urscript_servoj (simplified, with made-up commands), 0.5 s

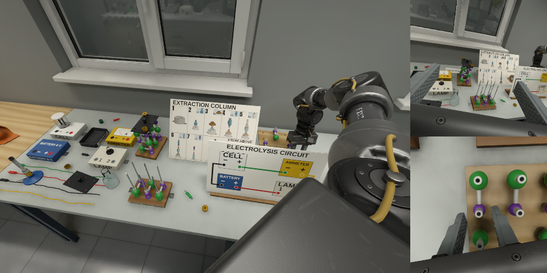R joints 80 74 -127 55 -60 27 111, 293 -732 81, -17 12 -98, 58 81 0, 37. L joints 20 60 6 113 -51 29 -110, 510 319 454, 44 -89 -7, -90 -44 0, 110. Torso joints 821. Base. Head -38 44. Camera 115 -51 741, 57 -44 -69, -61 -79 0
right: servoj([1.4022, 1.2965, -2.2140, 0.9643, -1.0501, 0.4697, 1.9342])
right: rq_move(170)
left: servoj([0.3464, 1.0458, 0.1106, 1.9668, -0.8849, 0.5125, -1.9254])
left: rq_move(0)
set_torso([0.821])
set_base([0.000, 0.000, 0.0000])
set_head([-0.6620, 0.7680])

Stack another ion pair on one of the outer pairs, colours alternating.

right: servoj([1.2268, 1.2243, -2.1875, 0.8739, -0.9125, 0.5396, 1.9863])
left: servoj([0.3426, 1.0465, 0.1142, 1.9678, -0.8841, 0.5140, -1.9254])
set_base([0.000, 0.000, 0.0002])
set_head([-0.6601, 0.7676])
